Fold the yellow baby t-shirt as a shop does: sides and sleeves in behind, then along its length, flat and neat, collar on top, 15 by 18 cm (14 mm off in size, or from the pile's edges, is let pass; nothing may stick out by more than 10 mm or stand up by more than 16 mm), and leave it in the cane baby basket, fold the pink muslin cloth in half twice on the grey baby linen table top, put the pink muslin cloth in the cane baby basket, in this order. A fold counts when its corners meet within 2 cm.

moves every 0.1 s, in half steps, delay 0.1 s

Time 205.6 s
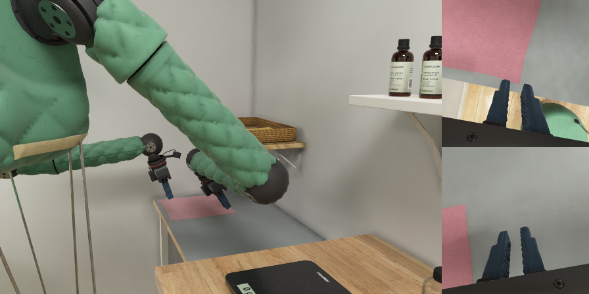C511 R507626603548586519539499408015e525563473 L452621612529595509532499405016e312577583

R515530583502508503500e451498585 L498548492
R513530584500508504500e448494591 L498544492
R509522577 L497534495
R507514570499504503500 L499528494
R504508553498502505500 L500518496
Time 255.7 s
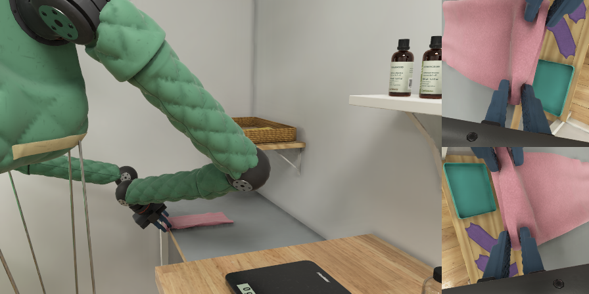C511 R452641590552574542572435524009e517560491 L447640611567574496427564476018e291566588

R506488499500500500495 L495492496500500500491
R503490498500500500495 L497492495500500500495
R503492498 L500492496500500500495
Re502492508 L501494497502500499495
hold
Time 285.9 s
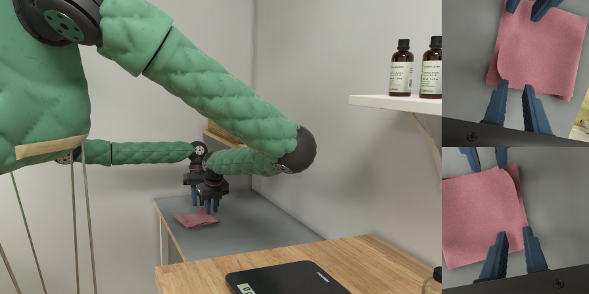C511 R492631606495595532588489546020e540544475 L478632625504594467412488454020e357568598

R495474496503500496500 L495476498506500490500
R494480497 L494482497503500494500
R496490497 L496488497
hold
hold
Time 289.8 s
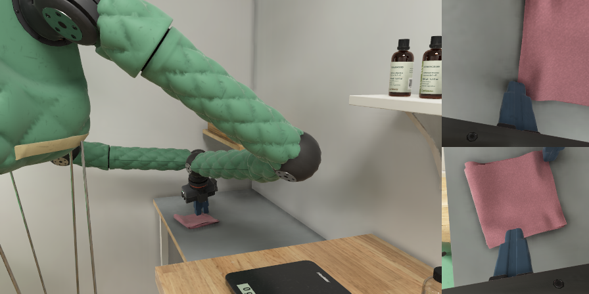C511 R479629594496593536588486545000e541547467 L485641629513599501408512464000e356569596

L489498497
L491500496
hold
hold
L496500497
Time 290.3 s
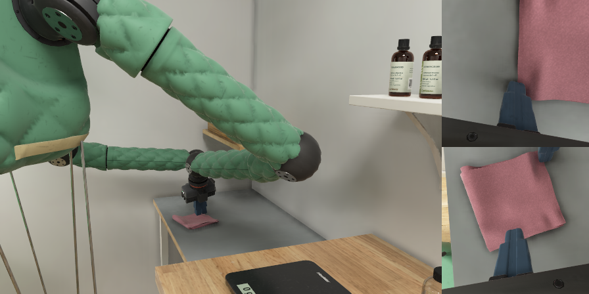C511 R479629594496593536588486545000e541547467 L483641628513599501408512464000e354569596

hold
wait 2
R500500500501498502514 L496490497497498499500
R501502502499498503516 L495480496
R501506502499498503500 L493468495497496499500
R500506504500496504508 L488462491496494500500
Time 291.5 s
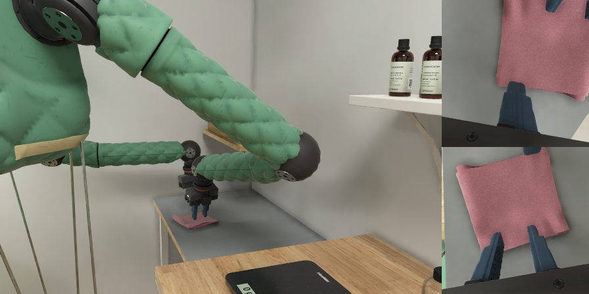C511 R481633596489593534586492550040e541547468 L476631622513599497411510455000e346570597

R502512503498496505500 L455490466494492501500
R502514503497496506500 L455496466494492501500e470514483
R502512503498496505500 L457502469496492500500
R501512502498496505500 L463514471496492500500
R500510500498496505500 L473520476496492500500
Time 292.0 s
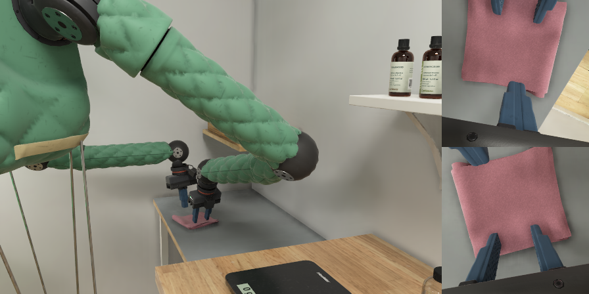C511 R481637597483593532585497553040e540547469 L465630614512599493415507448000e334573594

R502508499 L482520485496494500500
R499504498499498503500 L488514491
L494508494498498501500
R499498498
hold
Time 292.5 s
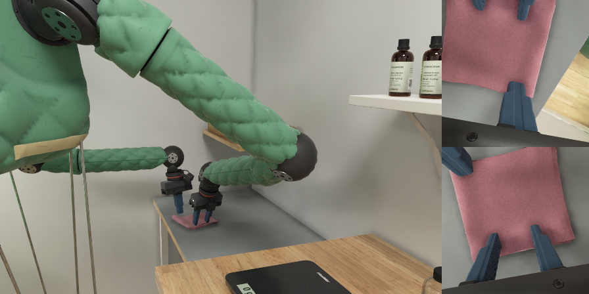C511 R482639597480593531584500555040e540547470 L461635611512599491417505445000e330575591

hold
R499498498 L495498498
R499500498 L494500497
R499502498 L493504495
R499502498 L493504495
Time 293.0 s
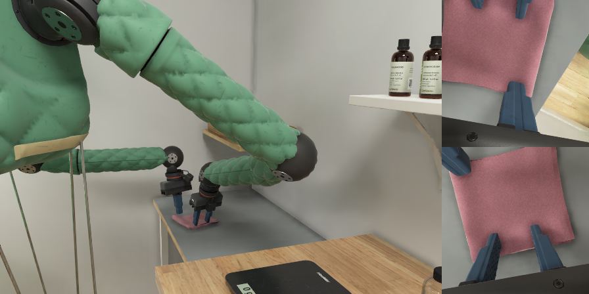C511 R482639597480593531584500555040e539548470 L461635611512599491417505445000e330575591

R499502498 L493506495
L495506496
L497506495
L495504496
L495502496
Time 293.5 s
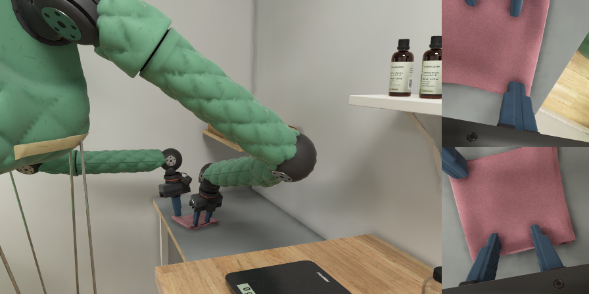C511 R482640597480593531584500555040e539548470 L459637610512599491417505445000e329575590

L495502496
L494500494
L492500493
L492498493
L492500493
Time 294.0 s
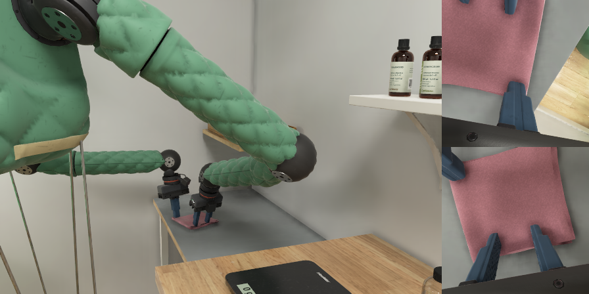C511 R482640597480593531584500555040e539548470 L458638609512599491417505445000e327575589

L494498494
L495498496
hold
hold
hold
R499494498 L497488499502502499500
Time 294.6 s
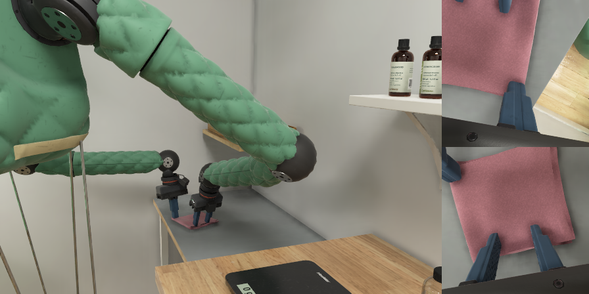C511 R482640597480593531584500555040e539548470 L457638609512599491417505445000e326575589

R497490499499500498500 L497480499503502496500
R497484499496500497500 L494472501504502491500
R496480500494500497505 L489468501507504487500
R497478502493500495500 L480468505509504483500
R494478506493500495504e497486536 L472472504511506482514
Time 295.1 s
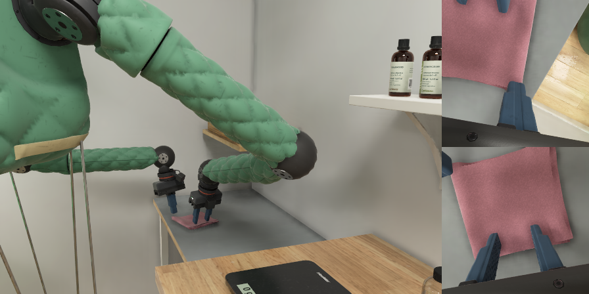C511 R481637598481594528584500555045e540547471 L455633609519598494416513447000e321574590

R493480508493500495500 L465480504511506482508
R492484511492500493500 L464484502510506481511
R491490512492500493500 L464490502510506481500
R491490512492500493503 L463494503512506480507
R492496509491500496500 L465498499512506480500
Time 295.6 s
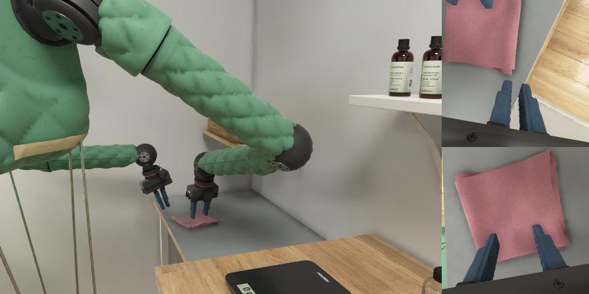C511 R479634601486597521584500555044e539544479 L447629611535594502417531454016e305571588

R491498512491500496505 L467500498510506481506
R491500512492500493500 L469502499510506481500
R492502511492500493500 L469504497512506480506
R492504509492500493500 L470506496512506477500
R493506508492500493504 L472508495511506478505
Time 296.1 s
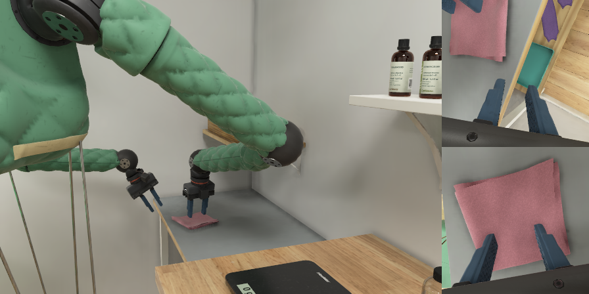C511 R477634604491599514584500555049e535543487 L438630611551586508422550462028e288568584

R494508506492500493500 L474510494512508480500
R496510505490500494500 L474510494512506480506
R497512504490500494500 L474512494513506479500
R497510502492500493500 L475512493513506479505e467494477
R499510498492500493500 L477512492512506480500e473494481
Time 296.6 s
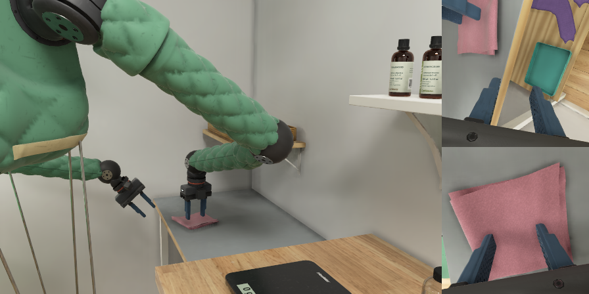C511 R476638606496600505584500555053e531543494 L431633610566574513431567472044e275564579

R499508498493500495505 L482508492509506483506e481492490
R499506498495500496500 L485506494507504487500e487492498
R499504498496500497500 L489504497504502491500e494496501
R501500497497500499497
R501498497500500500500
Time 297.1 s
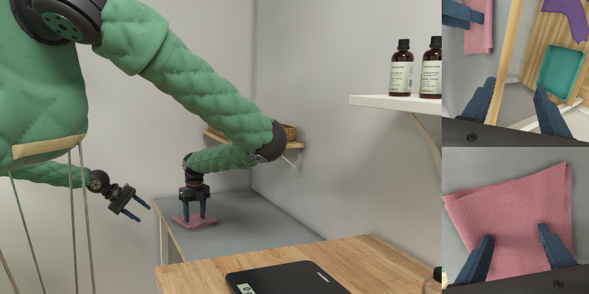C511 R475640607500600500584500555058e528543498 L427636610575564514439576479050e269563574

hold
hold
hold
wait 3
L502496495
hold
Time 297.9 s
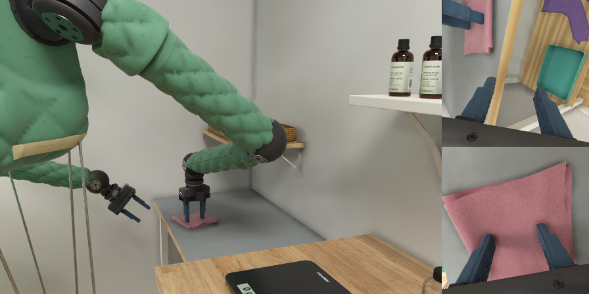C511 R475640607500600500584500555055e528543499 L427636610575564514439576479050e268563574

L502498495
hold
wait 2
R501498497
R501500497
R499502498
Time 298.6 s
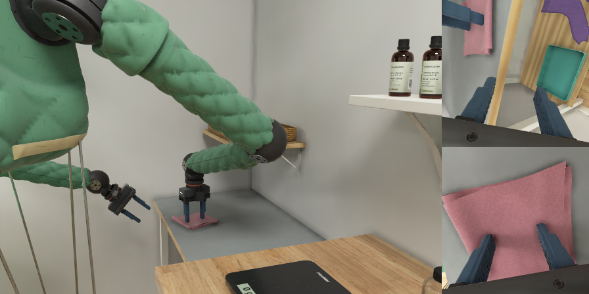C511 R476640607500600500584500555055e528543499 L427636609575564514439576479050e268563574

R499502498500502500500
R501500497500508500500
R501500497500516500500
R501502497500520500500
R499500498500522500500
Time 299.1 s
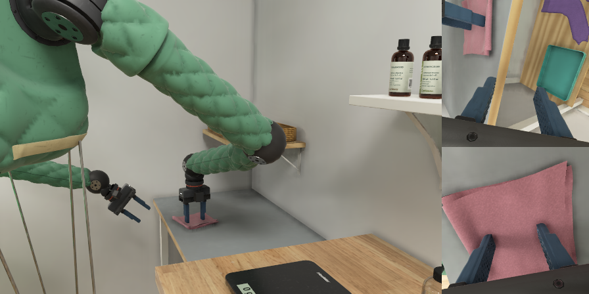C511 R476641607500600500587500548055e527544498 L427636609575564514439576479050e268563574

R499500498500524500500
R498502497500528500500
R500502496500530500500
R500500496500532500500
R498500497500532500500
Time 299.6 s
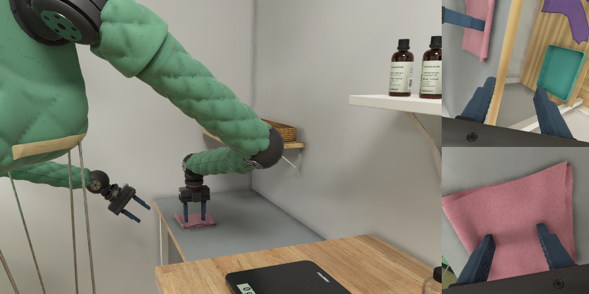C511 R475641607500600500596500527055e526547497 L427636609575564514439576479050e269563574

R498502497500534500500
R498502497500536500500
R497502495500536500500
R495500496500536500500
R494500497500538500500
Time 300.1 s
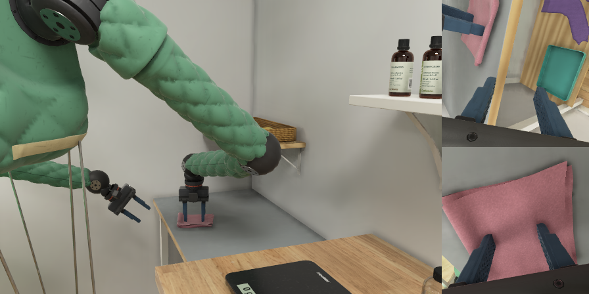C511 R475641607500600500600500496055e524551495 L427636609575564514439576479050e269563574

R493502495500540500500
R493502495502540499500
R492500493500540500500
R490500494500540500500
R488502495500540500500
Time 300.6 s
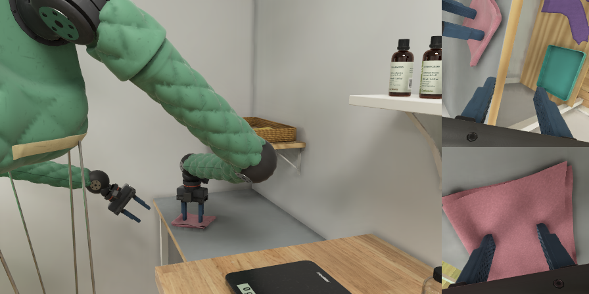C511 R473641606500600499593500463055e521556493 L427636609575564514439576479050e269563574

R487502493500540500500
R487502493500540500500
R486500492502540499500
R486502492502538499500
R486502492500536500500 L501496497
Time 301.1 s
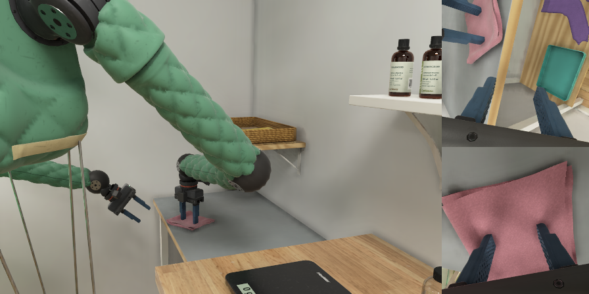C511 R470641605500600500574500433055e517561490 L427636609575564514439576479050e269563574

R484500493500536500500
R482502492500536500500
R482502492500534500500
R483502491500530500500
R483502491500528500500
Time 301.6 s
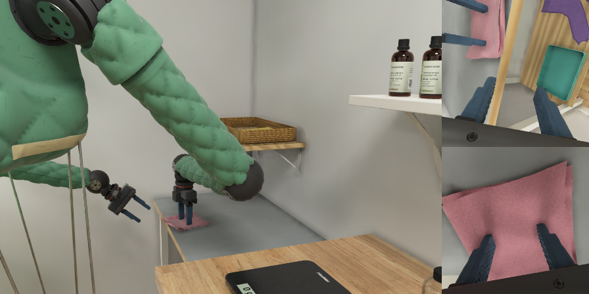C511 R466641604500600500550500413055e512566488 L427636609575564514439576479050e269563574

R482500492500528500500
R483502491500522500500
R483502491500516500500
R485500490
R486502492
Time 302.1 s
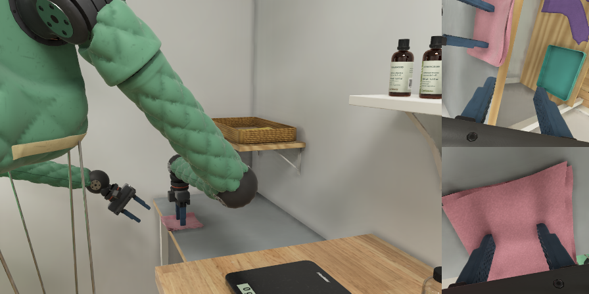C511 R462641603500600500532500405055e508570486 L427636609575564514439576479050e269563574

hold
hold
hold
R497490495
R496478493501498497497
R499472494501490493500
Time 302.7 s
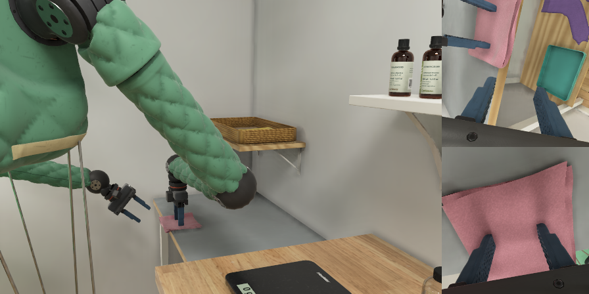C511 R461641602500600500532500405055e508571486 L427636609575564514439576479050e269563574

R501474493499482487500 L500496496502500499500
R500474491496476481500
R498474488497472479500
R498476488497472479500
R498478485498474480500e513474527
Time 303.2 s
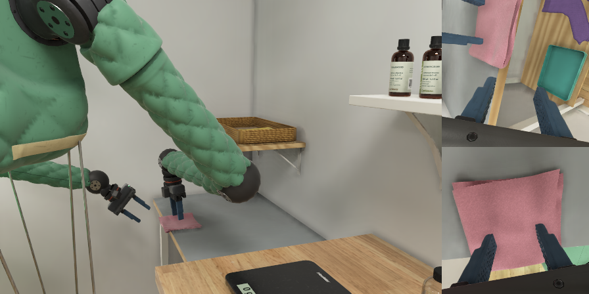C511 R460634601513599500547494412052e511567489 L427636609576564515439577479050e268563573

R496478484497472479505
R499478482497472479500
R494480481497472479500
R495482480497474479497
R492484477497472479500
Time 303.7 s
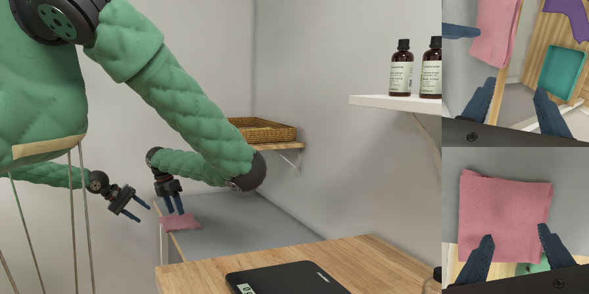C511 R459630597531595503564481426057e515561493 L427636609576564515439577479050e268563573

R493484476498474480496
R493486476498474480500
R491488475497474479500e507478521
R489490476499472478500
R489490476498472480500
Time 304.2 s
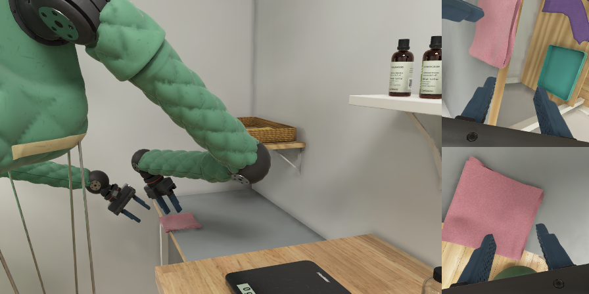C511 R457627592547588510575467443053e518556496 L427636609576564515439577479050e268563573

R488494475498474480500
R486494476497474479503
R485498477497474479500
R487498477497474479500 L501498497
R485502478498474480496e498482524 L503498498
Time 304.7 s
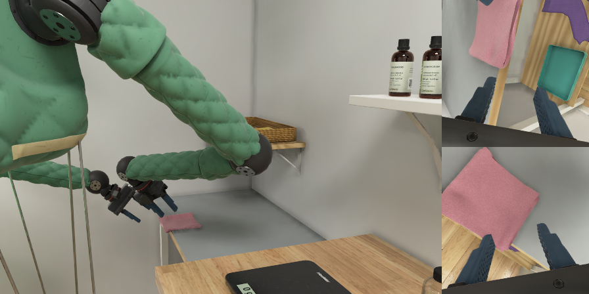C511 R454626586558578522579451463056e519552500 L427636609576564515439577479050e268563573

R484504479498472480500e495482528 L508498498501500497500
R484508484498472480500e491484528 L510500497
R485510486498474480500 L510502494501500497500
R483512487497474479500 L513500495503500496500
R484514488497474479500 L515500494503500496500
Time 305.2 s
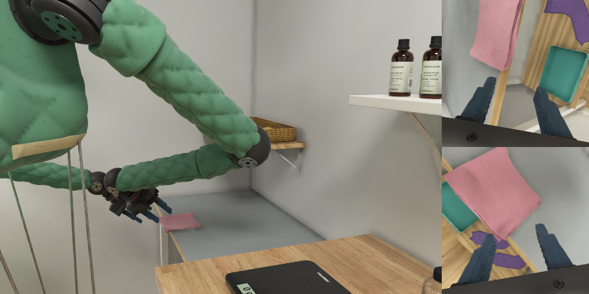C511 R450628582565568535575437483052e518548505 L429636609577563515441578480050e270564573

R484516493497472479500 L516500496503498496500
R488520495498474480500 L516502496503498496500
R491522496500474479500e483486530 L518504495503498494500
R493520499500472479503 L520502495503500494500
R497518504497472479500 L522502494503500494500
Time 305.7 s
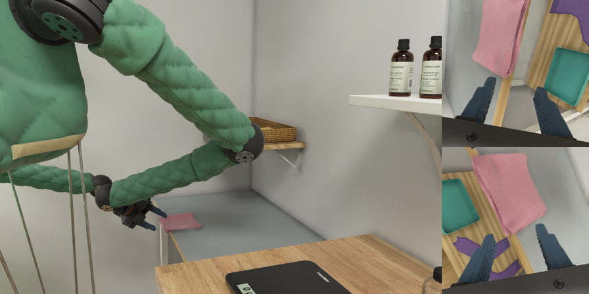C511 R446633581566556550564423501052e514546512 L433638608579559517444581481050e273568570

R503518505495474480500 L523502496503498494500
R511520512497478483495e497498506 L528506493504498491500
R521520518499482487492e506514483 L537506493506498490496
R533514518501490490500e513524465 L544500496508498489500
R539502517502496492496e516522463 L546496500505498488493
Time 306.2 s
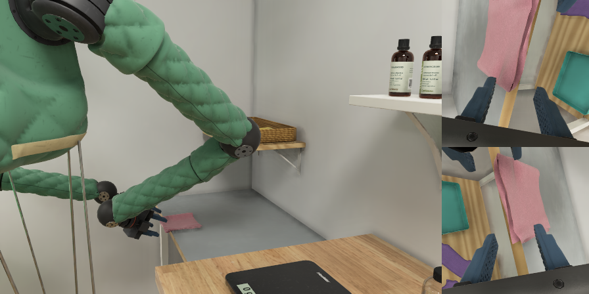C511 R448638584563546563548414515047e513544515 L440640608583553519450585483050e278574565

R532492512503500494500e512510477 L537488504503498489500
R523488508503500494500 L522486506502500492500
R508490502 L510488501
R502494499 L502494499502500499500
hold
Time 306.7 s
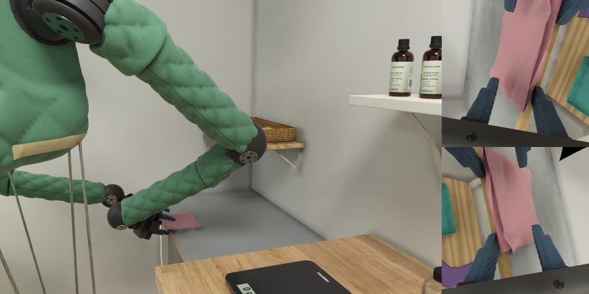C511 R455638587564541564543411515043e516547510 L448638609587545521457589485043e283578564

hold
hold
hold
hold
R503498498
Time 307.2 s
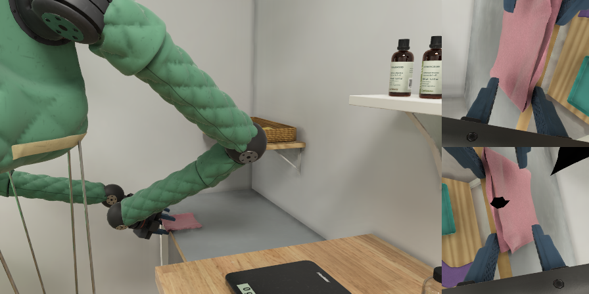C511 R455638587564541564543411514043e516546509 L448638609586545522457589485043e284579563

hold
R501496497
hold
hold
R501500497500500500492 L498500497500500500492
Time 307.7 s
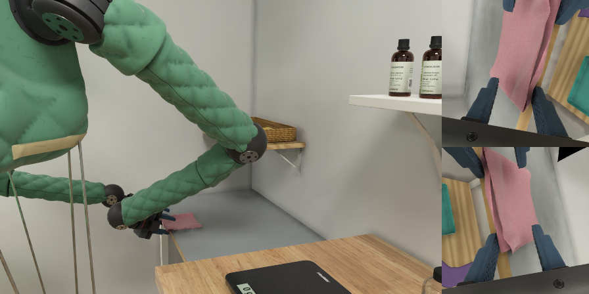C511 R455638587564541564543411514043e516546509 L448638609586545522457589485043e284579563

R498502497500500500483 L497502495500500500483
R495504496 L495504496
R495504496500500500484 L497504495500500500491
R495504496 L498502497
R498502497500500500492 L498502497500500500491
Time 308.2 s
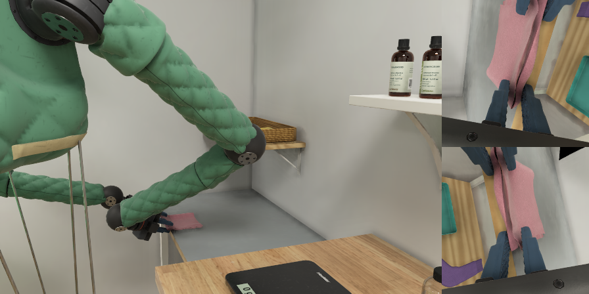C511 R454639587564541564543411515017e516547509 L447639608586545521457589485017e283578563

R498504497 L499502498
R496504497500500500495 L498504497500500500495
R495506496 L498504497
R495506496 L498506497
R495508496
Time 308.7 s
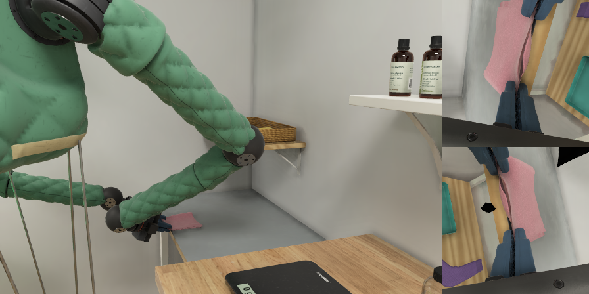C511 R454640586565541564542410514003e515548509 L447640608587545521457589485003e283578563

hold
hold
R495504496497498506500 L499498498499500503500
R495498496496498509500 L499492498498500505500
R495492496497500511500 L499486498498500508500
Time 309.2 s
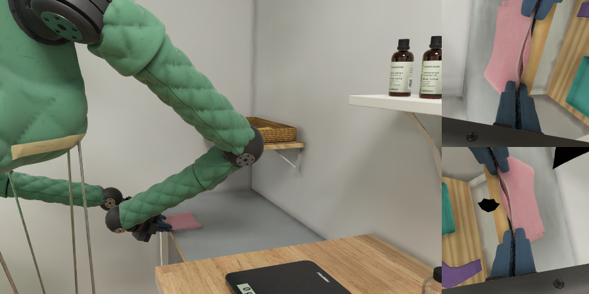C511 R454640586565541564542410515003e514548509 L447640608587545521457589485003e283578563

R496486497499500510500 L501480497498500508500
R501484497498500508500e513486502 L501478497498500508500
R503486496498500505500 L500482496499500507500
hold
R502494499
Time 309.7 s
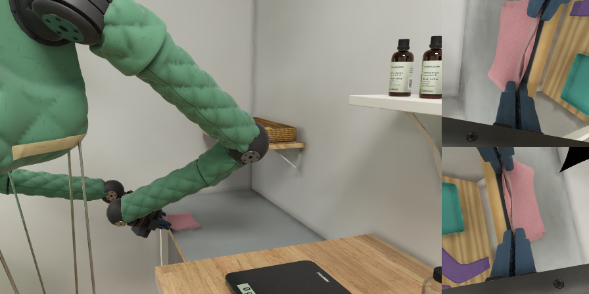C511 R453638586561547563549414516003e518546509 L447637608583551521451586484003e283578564

L501498497
hold
hold
Re500508491
Re501526469
Re501542449
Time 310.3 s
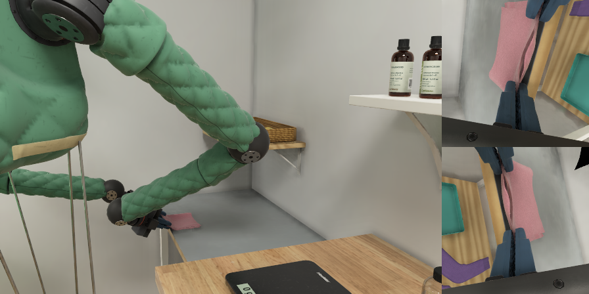C511 R454637587562547563548414516003e518546508 L447637608583551521451586484003e283578564

Re499550441
Re495552438
Re492550440
Re488548442
R499498498e485548442
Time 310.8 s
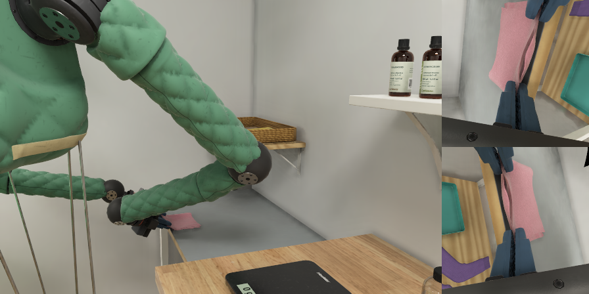C511 R454637586562547563549414517003e518558493 L447637608583551521451586484003e283577564

Re481548442
Re482542448
hold
hold
hold
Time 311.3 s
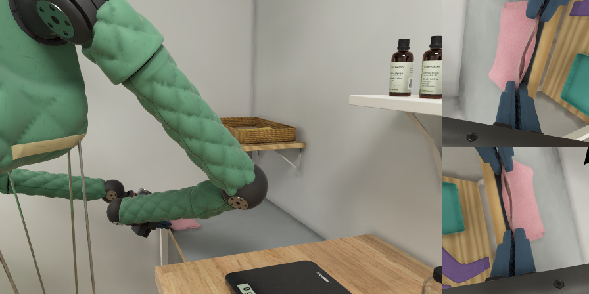C511 R453637586561547563549414517003e514569480 L447637608583551521451586484003e283577565

hold
R503488498499500503500 L502488499497500504500
R505478497498500508500 L504478500497500506500
R509468500497500511500 L509468500497500511500e513496518
R510460501496500514500 L512460500496500514500e517496522
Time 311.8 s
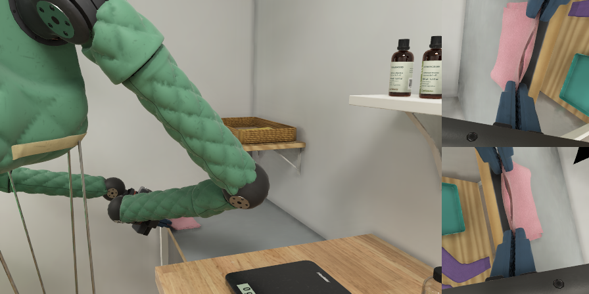C511 R454636587560549563550415517003e515568479 L447635608582553520450585483003e283577566

R514452504495500516500 L514450501495500516500e523492533
R517450502494500517500 L515448503494500517500e528490542
R521448504494500517500 L521448504495500519500e534492545
R523446508495500519500 L525448507495500519500e543492547
R527450508495500519500 L526452506493500520500e549492546
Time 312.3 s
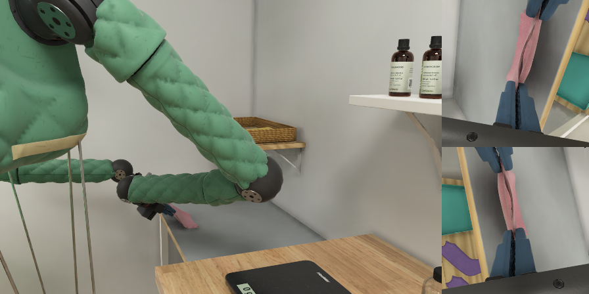C511 R458624588553560561562424521003e523562477 L451624610574565518438576479003e288575572

R529452507494500517500 L529452507492500518500e553492546
R532452507494500517500 L532452507494502517500e561494546
R533456509495500519500 L534456508495502519500
R535458510493500520500 L537458509495500519500
R541460511495500519500 L541462511493500520500
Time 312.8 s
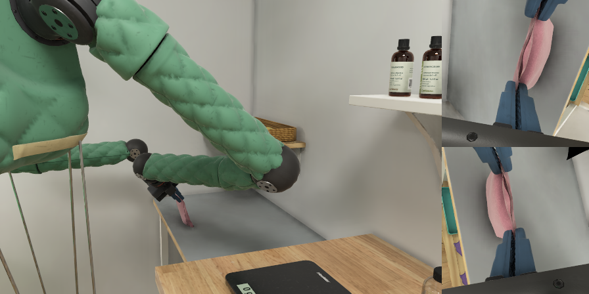C511 R465613590542571557573436525003e532555473 L458612612563577513427564476003e300574583

R544464512495500519500 L542466513493500520500
R545472511494500517500 L544468512495500519500
R546474513494500517500 L545476511494500517500
R547478515495500519500 L546480513494500517500
R549484514493500520500 L550484515495500519500
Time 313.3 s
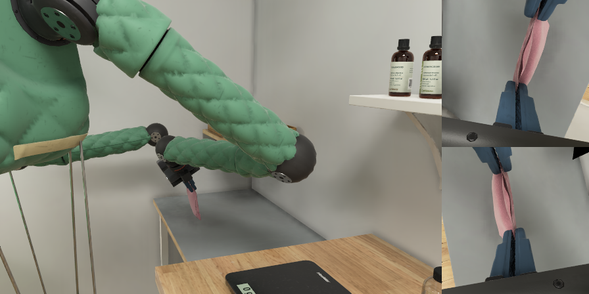C511 R476605594530579553582450528003e540548469 L469605616549587509418549472003e318572592

R549490514494500517500e523470492 L549488514495500519500
R546494513495500516500e520472495 L546492513494500517500
R541498511496500514500 L538496511494500515500
R529500507497500511500 L527498508497500511500
R519496505498500508500 L518498504499500507500
